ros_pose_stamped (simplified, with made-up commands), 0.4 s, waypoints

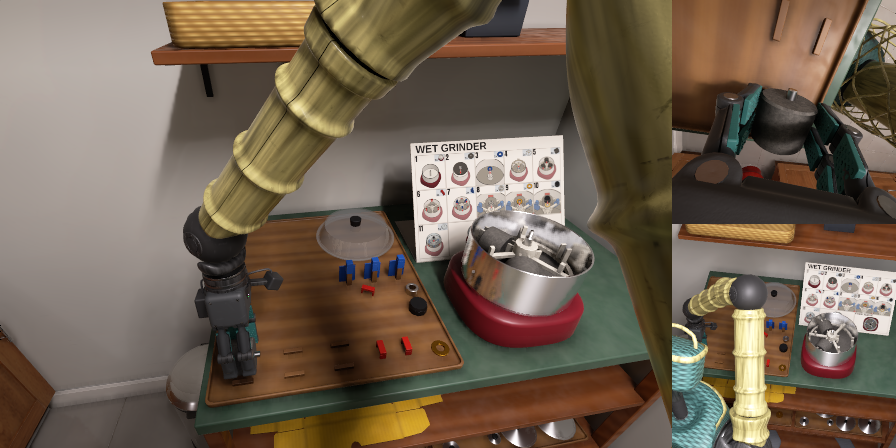R 462 223 60, -15 -5 -99, -94 -29 16, 59. Base. Head 8 34. Camera 139 13 565, 82 11 -56, 14 -99 0
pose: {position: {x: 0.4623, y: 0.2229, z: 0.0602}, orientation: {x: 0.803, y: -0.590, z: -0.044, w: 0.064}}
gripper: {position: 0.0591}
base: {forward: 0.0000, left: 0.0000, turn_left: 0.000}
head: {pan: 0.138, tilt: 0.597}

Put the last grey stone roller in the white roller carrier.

pose: {position: {x: 0.4855, y: 0.1701, z: 0.1315}, orientation: {x: 0.802, y: -0.592, z: -0.044, w: 0.065}}
gripper: {position: 0.0492}
base: {forward: -0.0004, left: 0.0000, turn_left: 0.000}
head: {pan: 0.136, tilt: 0.597}
